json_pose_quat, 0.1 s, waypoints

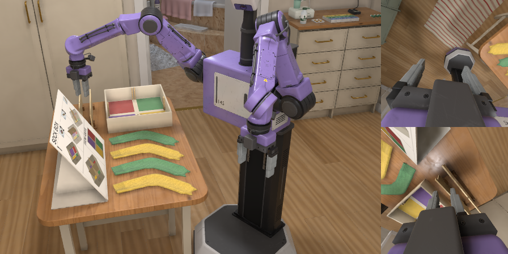R 452 -580 191, 0 1 -100, 47 -88 -1, 30. L 412 325 220, 0 0 -100, 0 -100 0, 94. Base. Camera 1264 917 917, -61 -62 -48, -71 71 -1
{"right": {"position": [0.452, -0.580, 0.191], "rotation": [0.003, -0.970, -0.242, -0.001], "gripper": 0.030}, "left": {"position": [0.412, 0.325, 0.220], "rotation": [0.000, 1.000, 0.000, 0.000], "gripper": 0.094}, "base": [0.000, 0.000, 0.000]}

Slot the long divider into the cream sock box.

{"right": {"position": [0.430, -0.645, 0.154], "rotation": [0.001, -0.928, -0.373, 0.003]}, "left": {"position": [0.413, 0.324, 0.219]}}
